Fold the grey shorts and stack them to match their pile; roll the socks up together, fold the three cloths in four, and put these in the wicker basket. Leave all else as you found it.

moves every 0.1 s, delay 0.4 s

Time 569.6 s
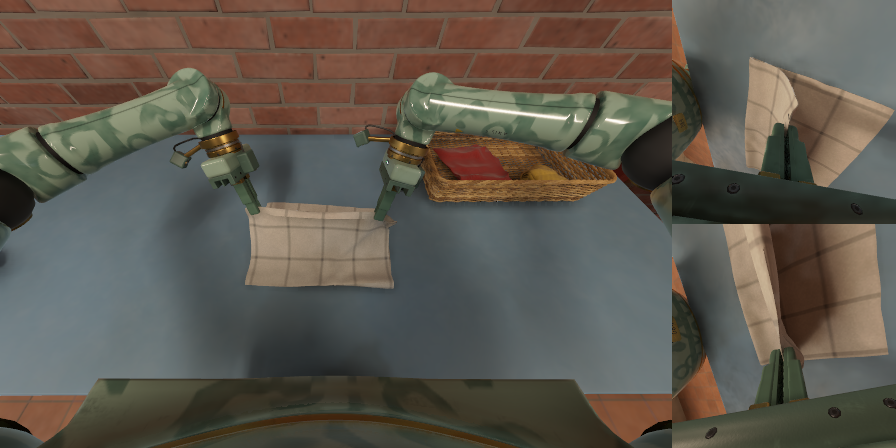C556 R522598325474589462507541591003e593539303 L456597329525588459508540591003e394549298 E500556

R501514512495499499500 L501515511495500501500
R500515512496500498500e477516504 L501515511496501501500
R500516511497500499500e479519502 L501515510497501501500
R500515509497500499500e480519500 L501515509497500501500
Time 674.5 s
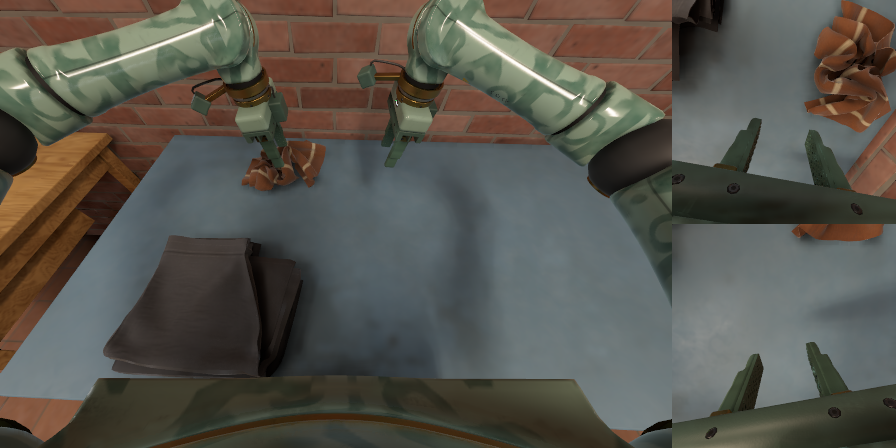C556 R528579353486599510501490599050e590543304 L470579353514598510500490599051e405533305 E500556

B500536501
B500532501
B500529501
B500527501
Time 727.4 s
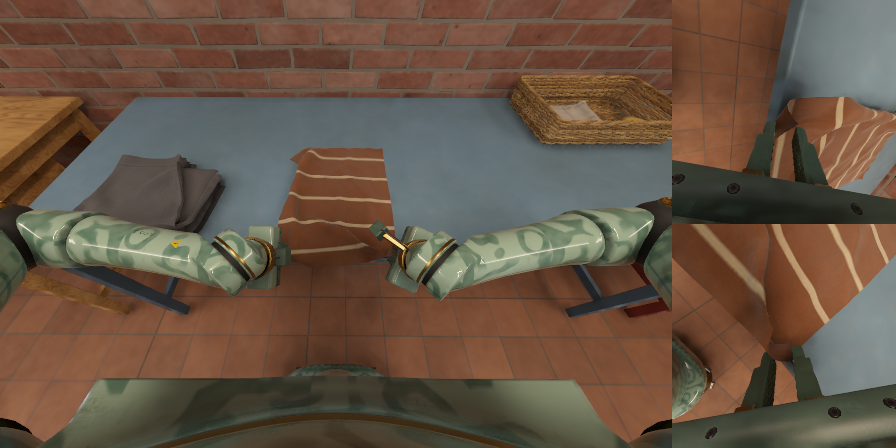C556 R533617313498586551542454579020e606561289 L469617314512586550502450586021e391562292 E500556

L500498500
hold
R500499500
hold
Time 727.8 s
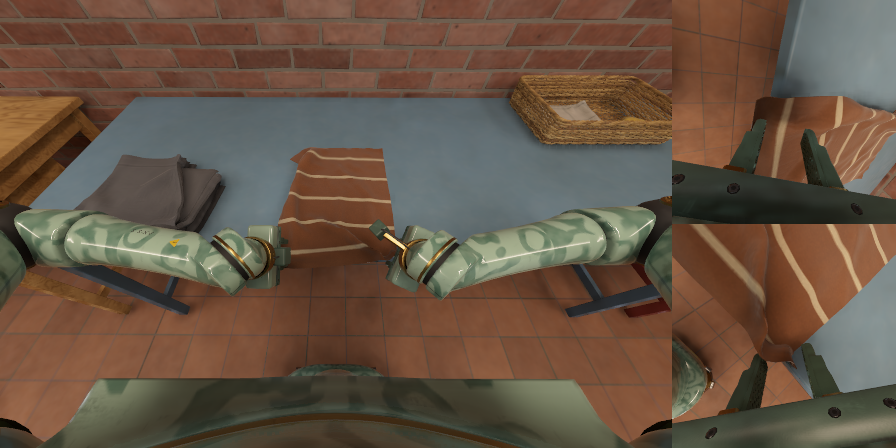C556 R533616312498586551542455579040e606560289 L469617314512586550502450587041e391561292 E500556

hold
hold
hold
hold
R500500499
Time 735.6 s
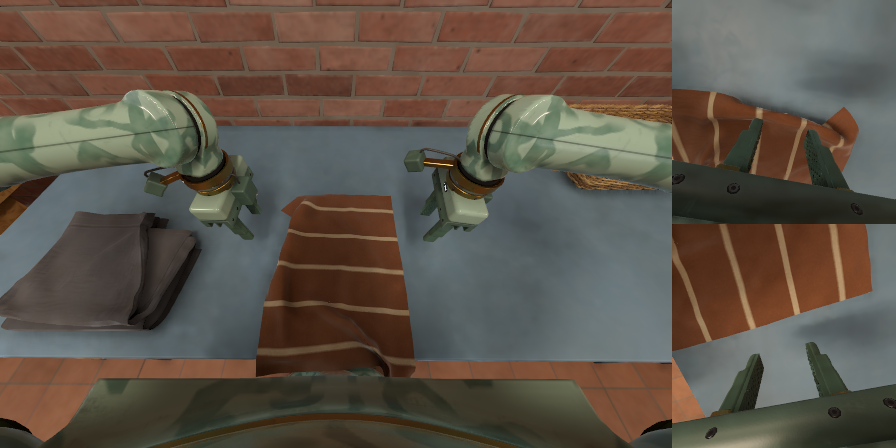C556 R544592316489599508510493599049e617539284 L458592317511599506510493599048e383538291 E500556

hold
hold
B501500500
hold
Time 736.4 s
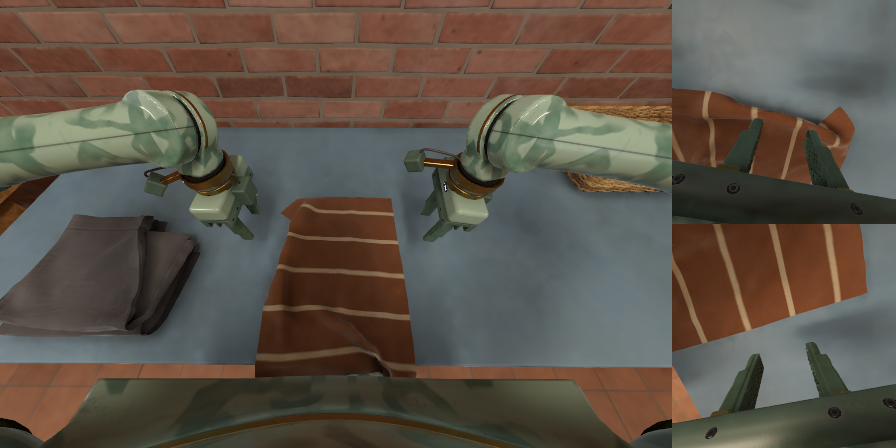C556 R544592316489599508510493599049e617539284 L458592317511599506510493599048e383538291 E500556

B503500500
B503500500
B503500500
B504500500
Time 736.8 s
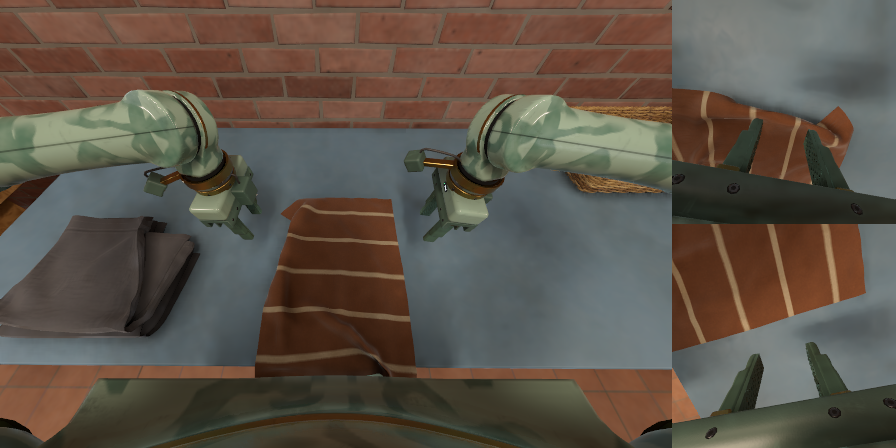C556 R544592315489599508510493599049e617539284 L458592317511599506510493599048e383538291 E500556

B504500500
B504500500
B504500500
B505500500
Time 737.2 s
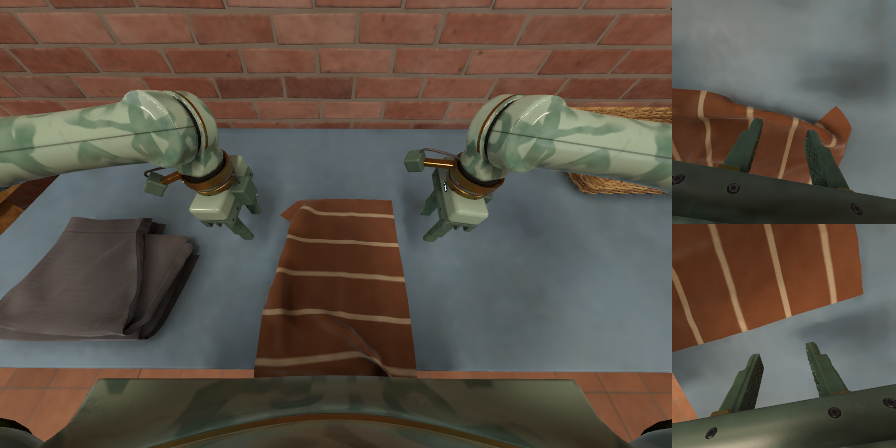C556 R544592315489599508510493599049e617539284 L458592317511599506510493599048e383538291 E500556

B505500500
B505500500
B505500500
B505500500
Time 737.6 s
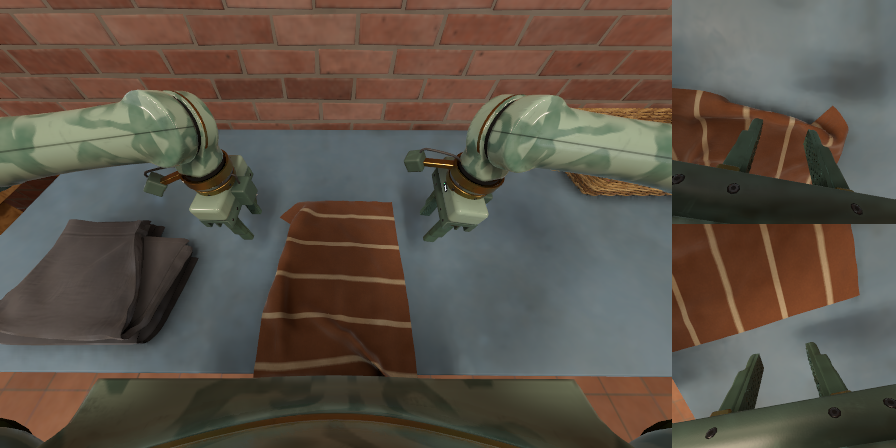C556 R544592315489599508510493599049e617539284 L458592317511599506510493599048e383538291 E500556

B505500500
B505500500
B506500500
B506500500
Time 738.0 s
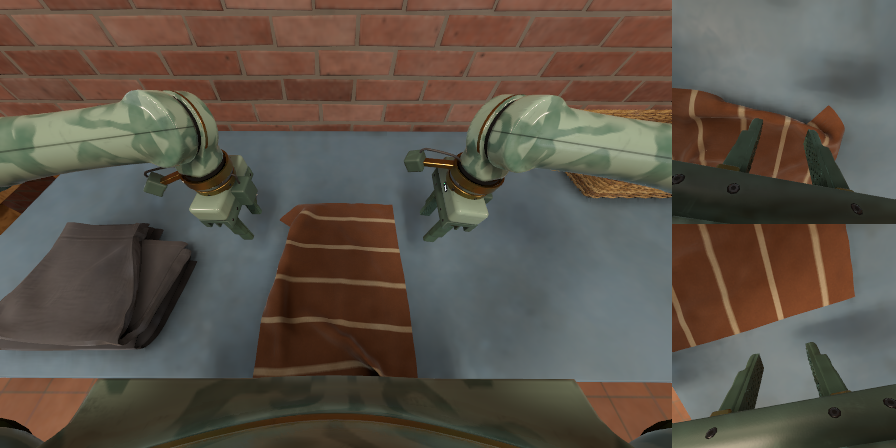C556 R544592315489599508510493599049e617539284 L458592317511599506510493599048e383538291 E500556

B505500500
B505500500
B505500500
B505500500
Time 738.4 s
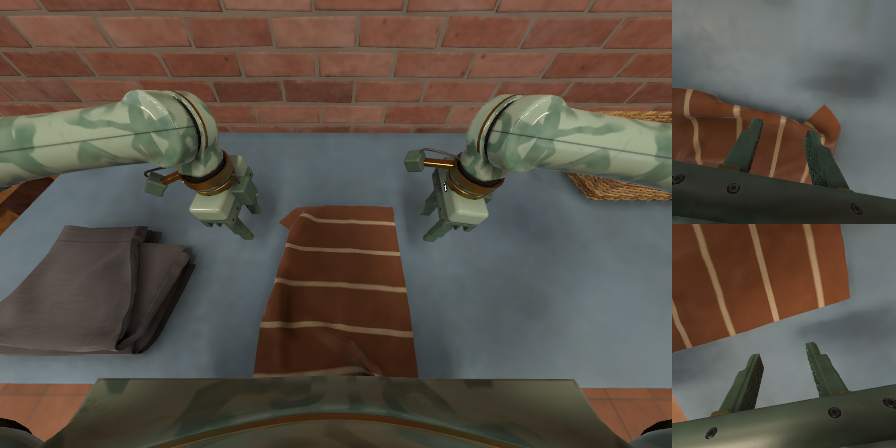C556 R544592316489599508510493599049e617539284 L458592317511599506510493599048e383538291 E500556

B506500500
B506500500
B505500500
B504500500
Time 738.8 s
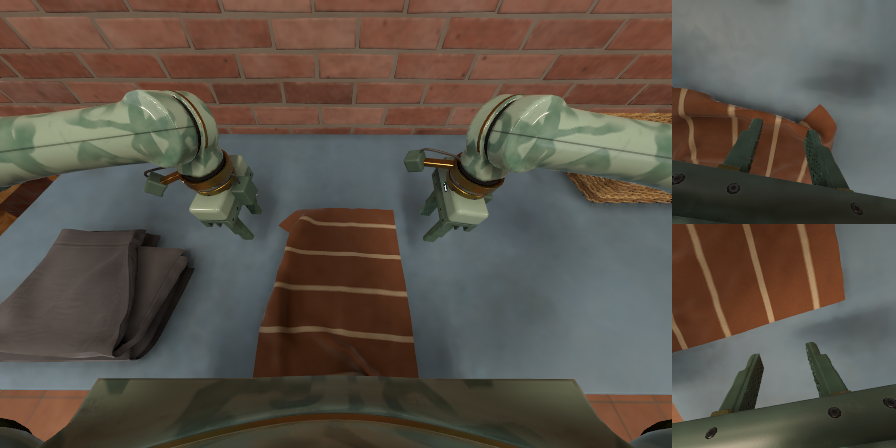C556 R544592316489599508510493599049e617539284 L458592317511599506510493599048e383538291 E500556

B504500500
B505500500
B505500500
B504500500
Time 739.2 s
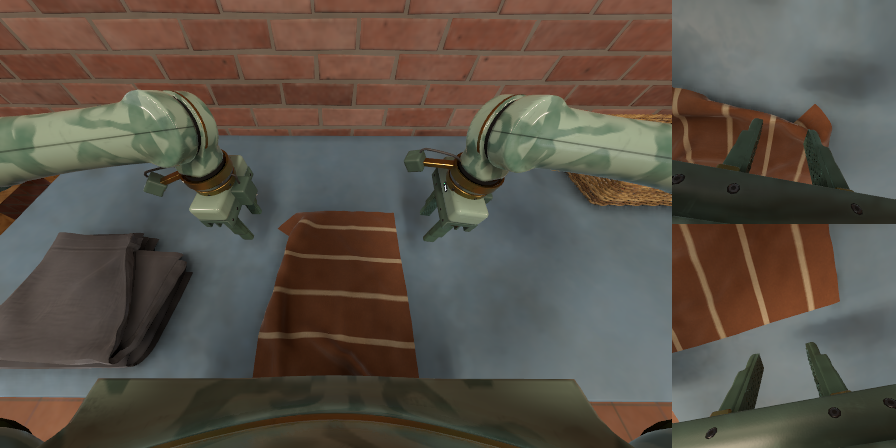C556 R544592315489599508510493599049e617539284 L458592317511599506510493599048e383538291 E500556

B503500500
B503499500
B503499500
B503500500
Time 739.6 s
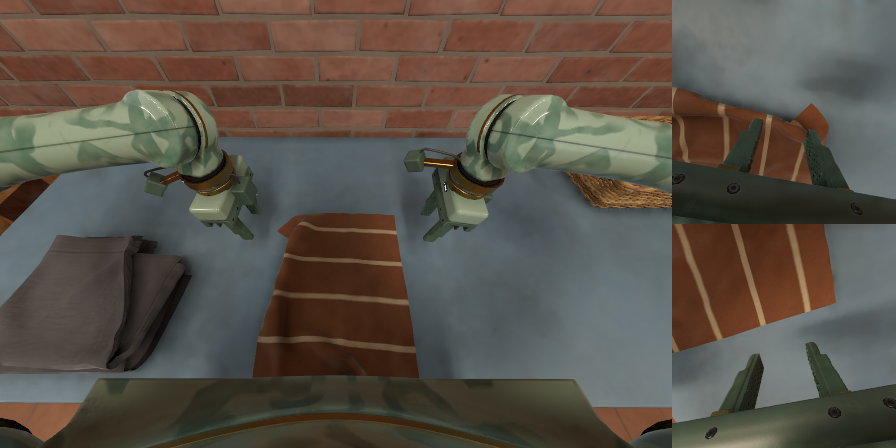C556 R544592315489599508510493599049e617539284 L458592317511599506510493599048e383538291 E500556

B503501500
hold
B502500500
hold
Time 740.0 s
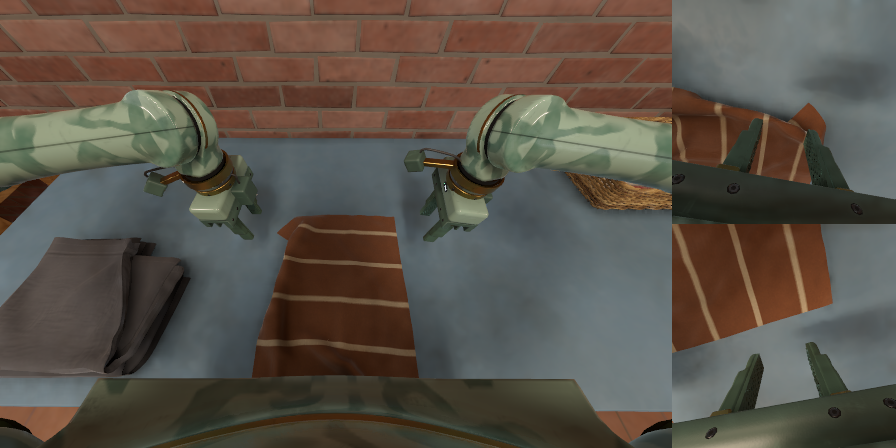C556 R544592316489599508510493599049e617539284 L458592317511599506510493599048e383538291 E500556

hold
hold
B501500500
B503500500
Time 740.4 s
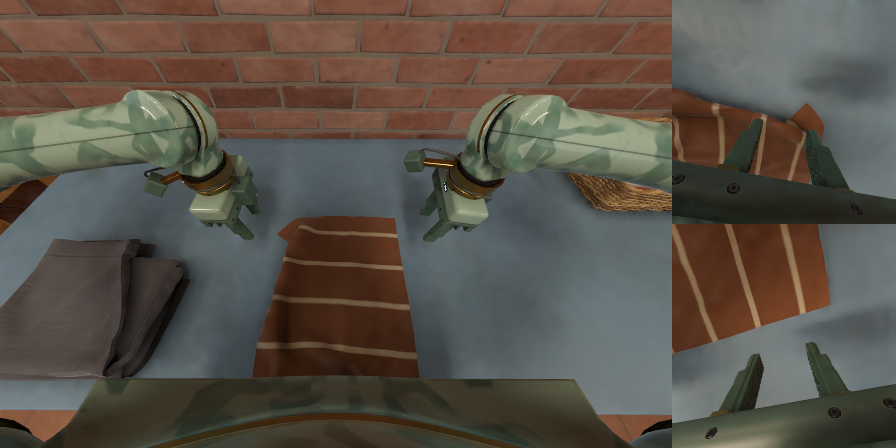C556 R544592316489599508510493599049e617539284 L458592317511599506510493599048e383538291 E500556

B505500500
B506500500
hold
hold
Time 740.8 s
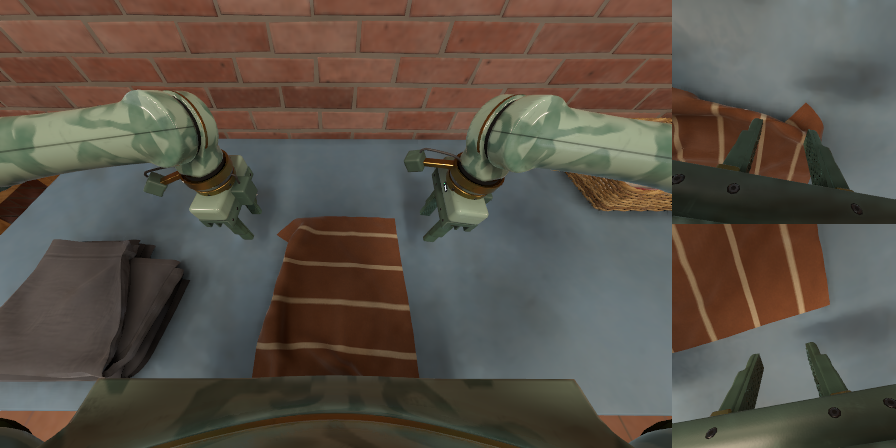C556 R544592316489599508510493599049e617539284 L458592317511599506510493599048e383538291 E500556

hold
hold
hold
R496508512499499500500 L503508505499497501504
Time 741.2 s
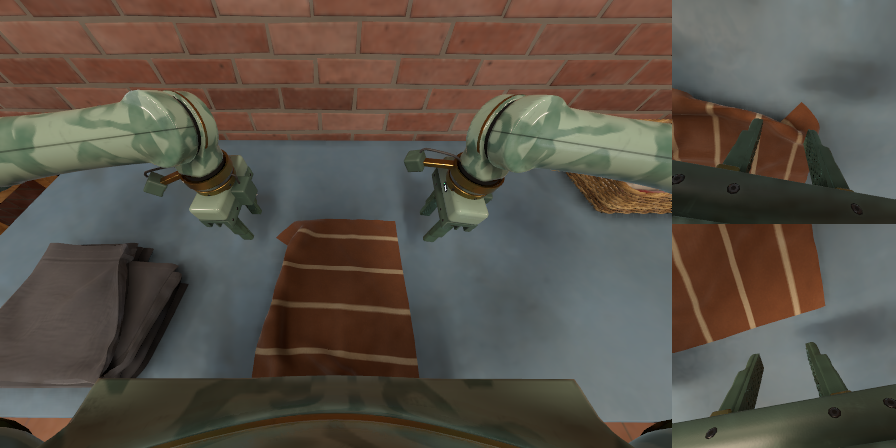C556 R544592315489599508510493599049e617539284 L458592317511599506510493599048e383538290 E500556

R492516524498498500497 L505515510498494503508
R491519529497497500500 L506518514497492504500
R491519529498497500500 L506518514498492503503
R491518528499497500500 L507517512498493503500
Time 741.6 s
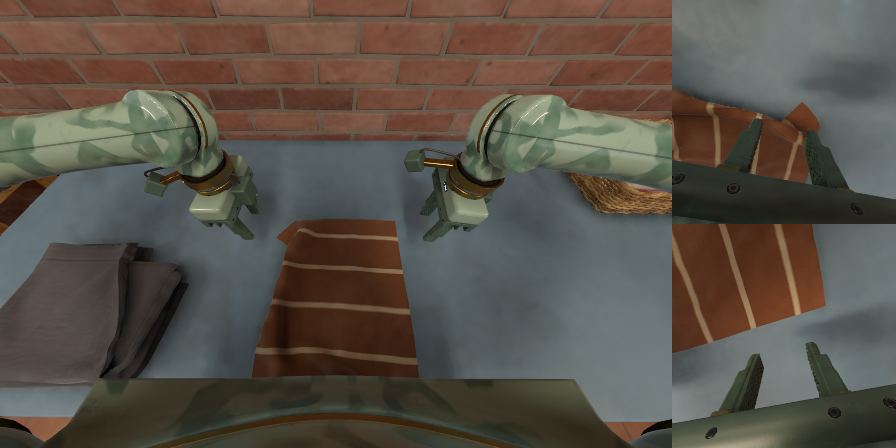C556 R544592315489599508510493599049e617539284 L458592317511599506510493599048e383538291 E500556

R491518528499497500500 L507517511498493503504
R491519529498497500500 L507518513498492503500
R492518527498497500500 L506517512498493503500
R495511517 L503510507499496502500
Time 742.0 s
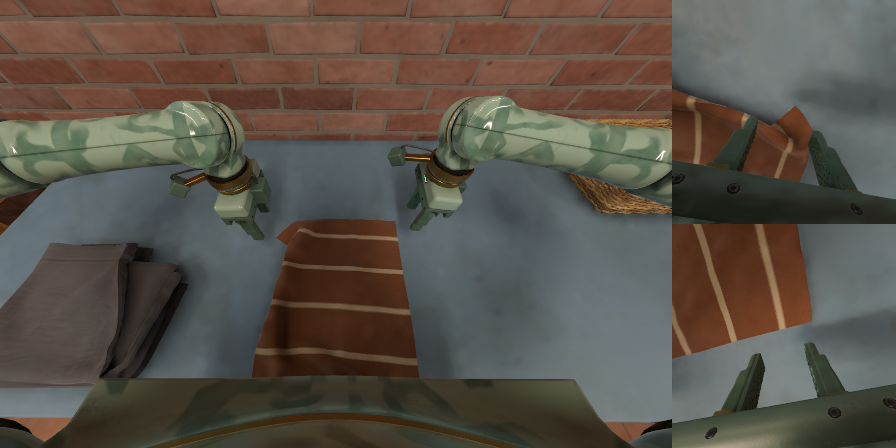C556 R541601328489599503506497600046e608545292 L461601323505600503499497600059e391541297 E500556

R498503505 L501502502
hold
hold
R498501499 L501501501500492500495
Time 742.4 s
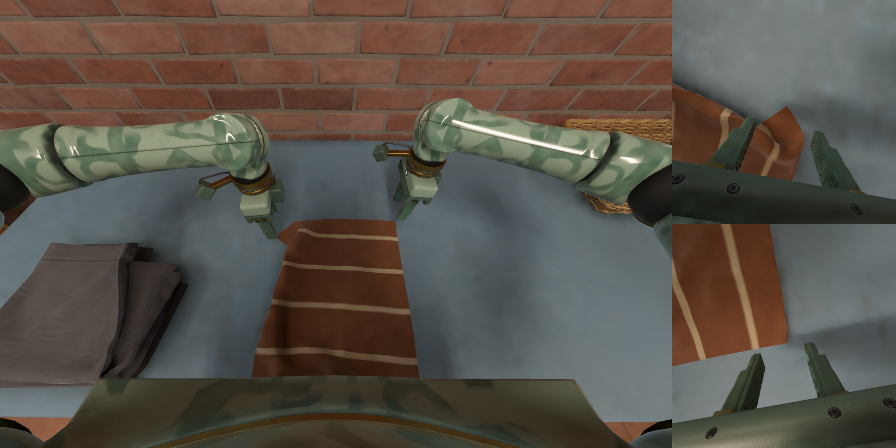C556 R538608339490599500502501600046e602549296 L463607328500600500489500599063e396544300 E500556

R496503498 L503502503500484500491
R495505497 L503503503500481500500
R496506496 L503505503500481500495
R496507497 L503507502500482500500
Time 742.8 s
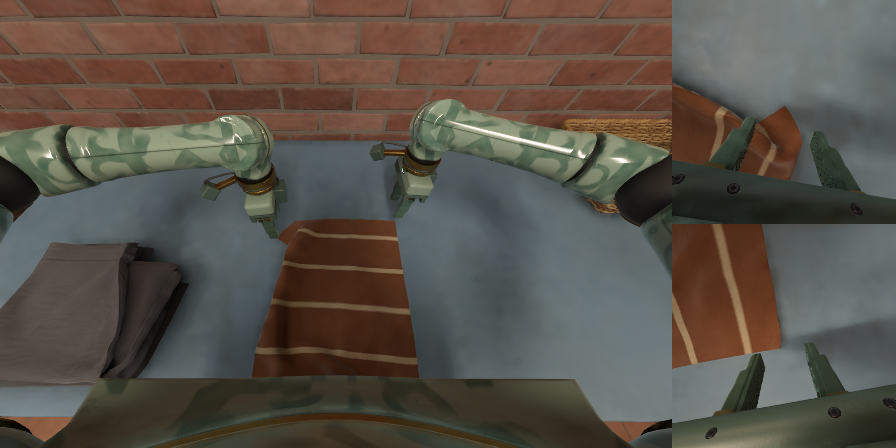C556 R537609341489599500502500600046e601549297 L464608329500600500488500599063e397544301 E500556

R497508497 L502509502500482500496
R498509498 L501510501500482500500
R499510499 L501511500500482500500
R499511499 L500512500500484500500
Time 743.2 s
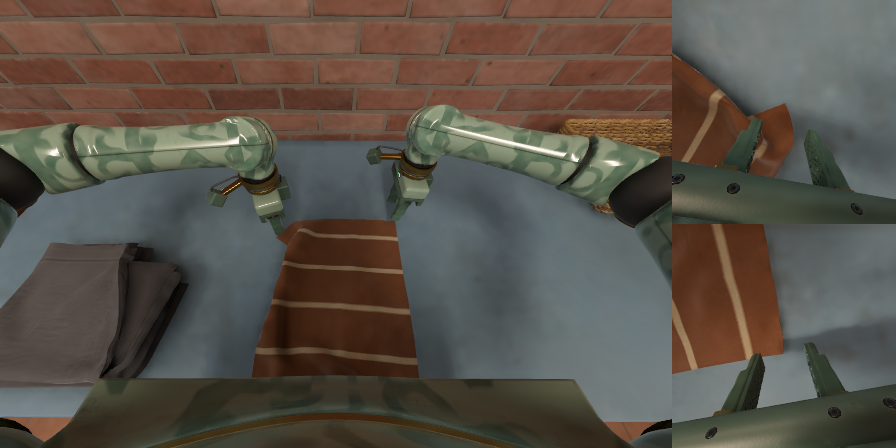C556 R535611340490599500502500600046e599551297 L465610330500600500460500592049e399544302 E500556

R500513499 L500515499500487500500
R500515500 L500518499500489500500
R500516500 L500519499500490500497
R500510499 L500512500501494500500
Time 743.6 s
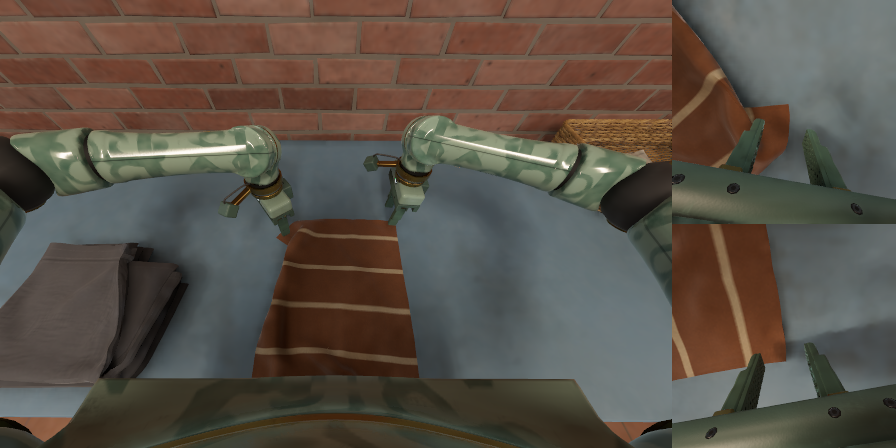C556 R534615339490599500502500600046e599553297 L466614331500600500439500579045e400545303 E500556

R500503499
hold
hold
hold
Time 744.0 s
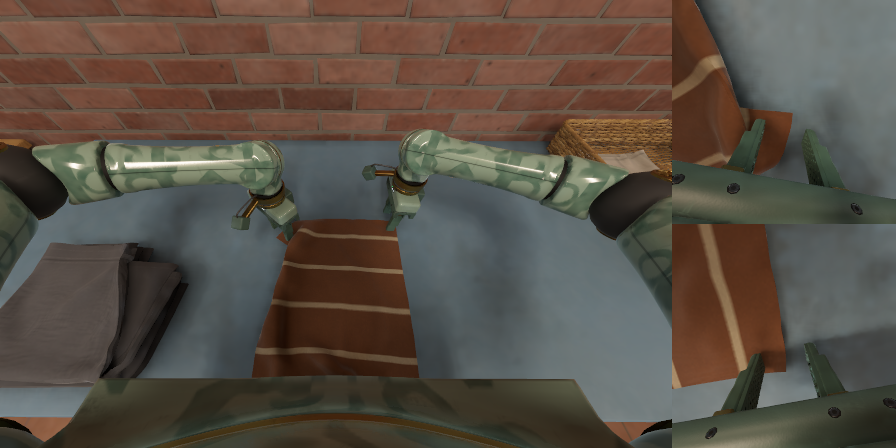C556 R534622339490599500502500600046e598557297 L465622331500600499426500567042e401549302 E500556

hold
R500501500 L500501499
R500502500
L500502500
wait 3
L500503500
hold
